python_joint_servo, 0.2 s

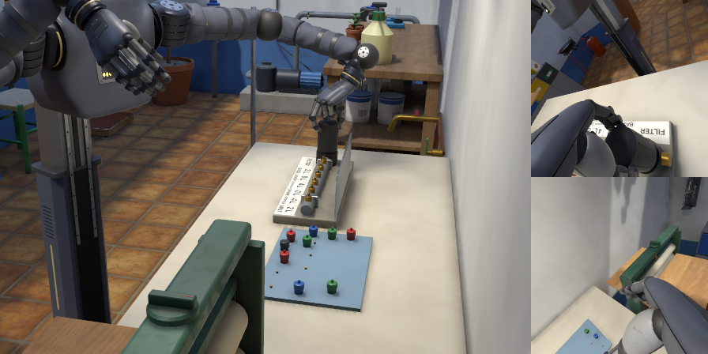R joints 69 62 -31 124 -115 91 -74, 527 -253 448, 43 61 -67, 76 -65 -11, 96, tips 15 -12 123, 21 106 124, 4 106 125, -13 107 122, -28 104 102. L joints 71 76 -82 70 119 -101 -128, 398 513 138, 1 0 -100, 51 86 0, 50, tips 16 -9 125, 24 -74 126, 7 -75 126, -10 -43 56, -22 -42 51. Torso joints 784. Base. Camera 1359 -1050 696, -56 74 -36, 80 61 1
right.servo_j([1.201, 1.081, -0.538, 2.159, -2.013, 1.587, -1.284])
right.gripper.move(0.096)
right.move_thumb(0.015, -0.012, 0.123)
right.move_index(0.021, 0.106, 0.124)
right.move_middle(0.004, 0.106, 0.125)
right.move_ring(-0.013, 0.107, 0.122)
right.move_little(-0.028, 0.104, 0.102)
left.servo_j([1.239, 1.329, -1.435, 1.214, 2.077, -1.764, -2.230])
left.gripper.move(0.050)
left.move_thumb(0.016, -0.009, 0.125)
left.move_index(0.024, -0.074, 0.126)
left.move_middle(0.007, -0.075, 0.126)
left.move_ring(-0.010, -0.043, 0.056)
left.move_little(-0.022, -0.042, 0.051)
torso.move(0.784)
base.move(0.000, 0.000, 0.000)

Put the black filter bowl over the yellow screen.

right.servo_j([1.205, 1.076, -0.541, 2.158, -2.015, 1.590, -1.284])
left.servo_j([1.255, 1.267, -1.433, 1.194, 1.962, -1.879, -2.417])
left.gripper.move(0.036)
left.move_thumb(0.014, -0.030, 0.122)
left.move_index(0.023, -0.061, 0.123)
left.move_middle(0.006, -0.062, 0.122)
left.move_ring(-0.010, -0.042, 0.056)
